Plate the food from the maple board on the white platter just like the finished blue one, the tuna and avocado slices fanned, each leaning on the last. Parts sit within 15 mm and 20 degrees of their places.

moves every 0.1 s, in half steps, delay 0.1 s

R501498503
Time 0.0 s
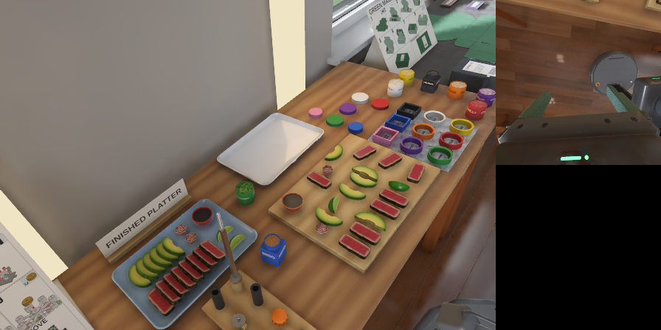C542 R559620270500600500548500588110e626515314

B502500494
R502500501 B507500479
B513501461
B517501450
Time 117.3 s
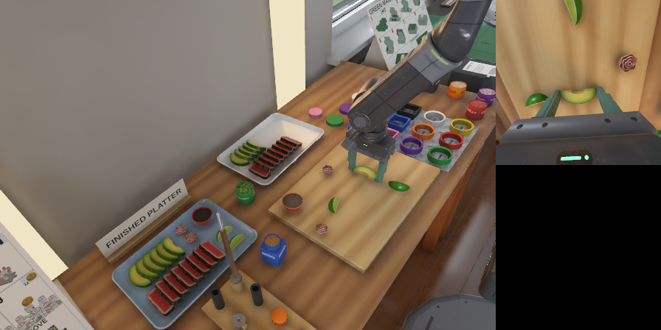C542 R564670417500600500429500570070e590530379

R474450518498520504497
R449456536494540503496
R438472543491562504508
R440488543488578505500
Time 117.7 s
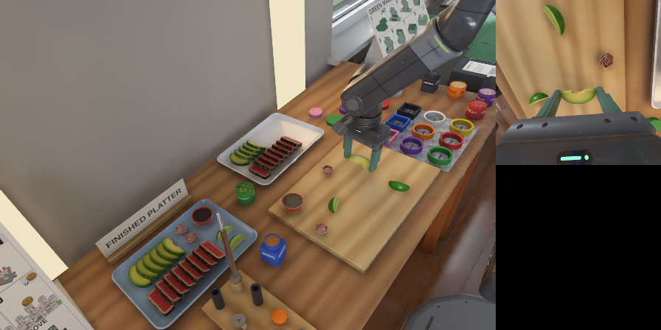C542 R558660420498600498440501580069e594528378

R444498540486584504508
R445498538485584503500
R445498538484584500500
R445498538484584500508
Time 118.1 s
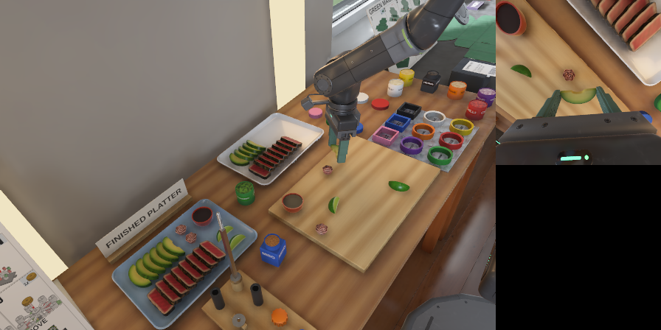C542 R545659429493599491497509600069e589533385

R445500538482584499500
R445500538479584497500
R445498538478584495500
R445498538476582494500
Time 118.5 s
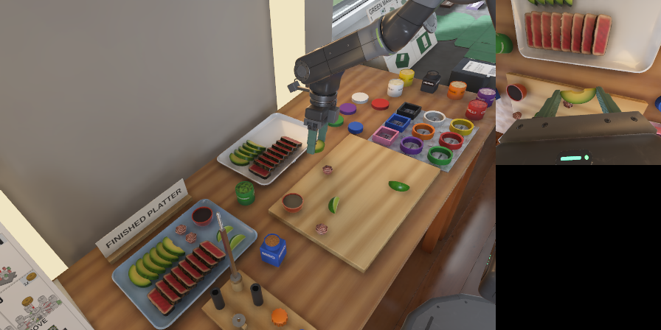C542 R531659439485597482563523575069e583543394

R446498536476582494500
R447500539475582491500
R445498538472582489500
R445500538470580488500
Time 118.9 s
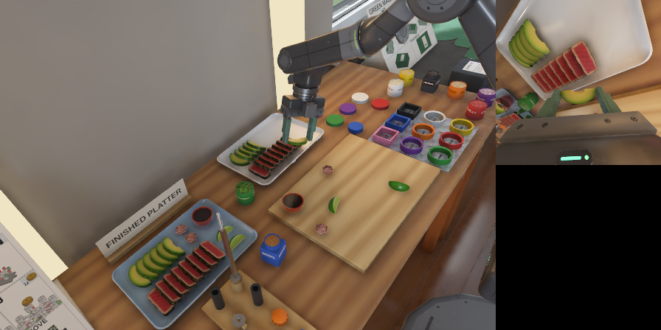C542 R520659447480595476592527527069e579550399

R445502538471580486500
R445506538470578484500
R445510538469570485500
R445514538473562487500
